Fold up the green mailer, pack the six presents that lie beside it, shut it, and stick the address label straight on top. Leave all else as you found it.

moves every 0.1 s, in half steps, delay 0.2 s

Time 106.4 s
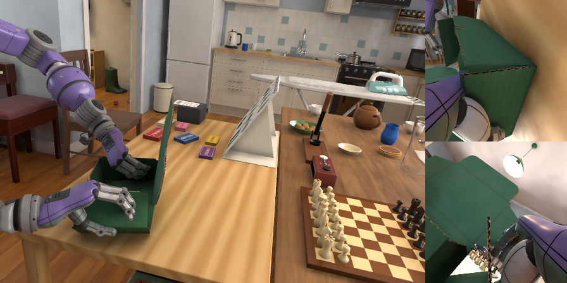C521 R464592375576562519555423532038t512520624i521572625m504573625r488568622e348581325 L461602444577560520481492598003t513463623i521445623m504445624r488445621e369532495

R505488548464450474500t502500500i500499500m500499500r500503500
R501498550465450477500t501502500i500498500m500498500r500498500
R501504547464452481500
R502508540464458487500
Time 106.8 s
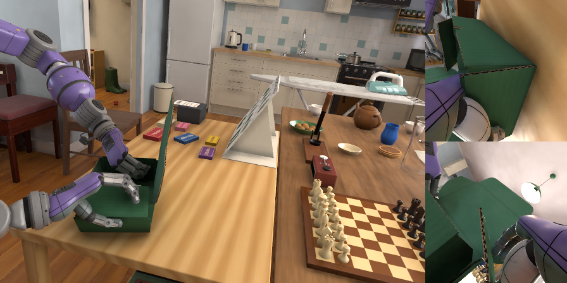C521 R465589382578556527533425557044t514516624i521575626m504576625r487571622e361578309 L461602444578560520482492598003t513463623i521445623m504445624r488445621e369532495

R504510531464462487500
R503510522469468488500 Li499511496r500503499
R501506511481480495500
R502502507493492499500
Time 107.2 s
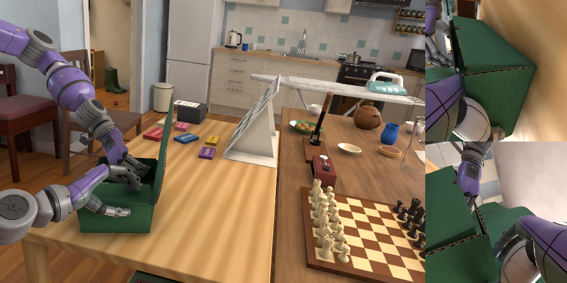C521 R464590391575555537502442581039t514518624i521572626m504572625r488567622e384566295 L461602444578560520482492598003t513463623i521445623m504445624r488445621e369532495

hold
hold
R499504507496498499500t502507500i500499500m500499500
R498506509487498497500t503518497i500493498m500496499
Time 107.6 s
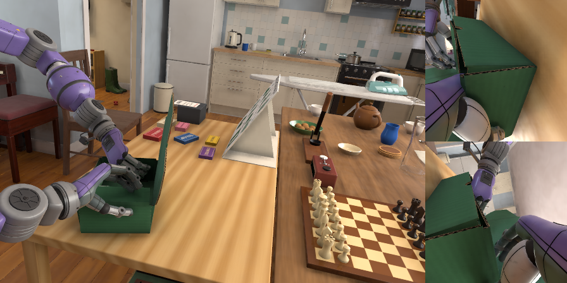C521 R464590392574556538494450586041t513516624i521572625m504572625r488567622e392560292 L461602444577560520481492598004t513463623i521445623m504445624r487445621e369532495

R501510511476498499500t505531492i500486496m500493498
R504514511464498500500t506539487i500482494m500491497
R506518512457498499500i500486496
R505528509453500498500t506536487i500484496m500495499r500498500
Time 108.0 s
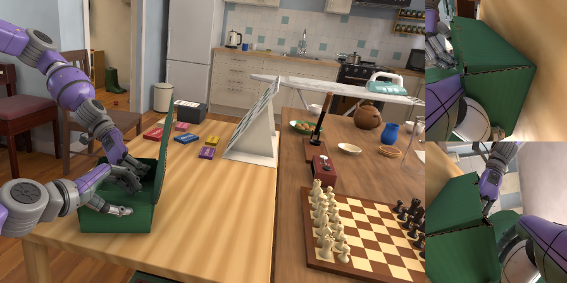C521 R464592392575558532493459591030t512522623i521566624m504568624r488567622e397556291 L461602444577560520481492598004t513463623i521445623m504445624r487445621e369532495

R506538505456502498500i501483496
R507546501460504499500t503535488i502484496
R508552496468508502500t501530491i503487498m500501501
R511558493472514503500t500528492i503488498m500502501
